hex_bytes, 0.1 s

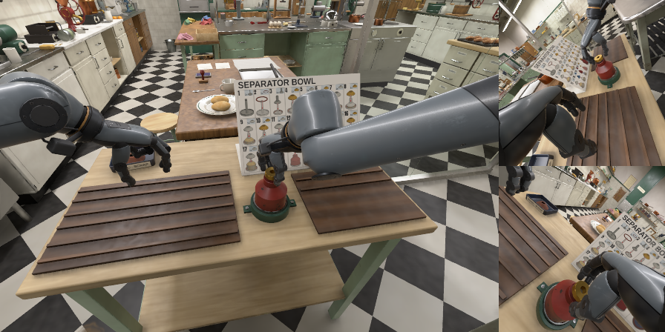R 55 360 408, 1 100 -1, -36 1 93, 44, tips 17 17 123, 26 77 125, 6 78 125, -15 77 121. L -225 323 369, 2 100 1, -75 2 -66, 58, tips 17 -9 124, 27 -84 125, 6 -84 125, -13 -40 66. Base. Head 3 40. Camera 494, 0 64 77, 100 0 0

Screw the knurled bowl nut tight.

7F97FB8028027FB6678AB800800800800800800800800800800800800800800800800800800649800800800800800800800800800800800800800800800800800
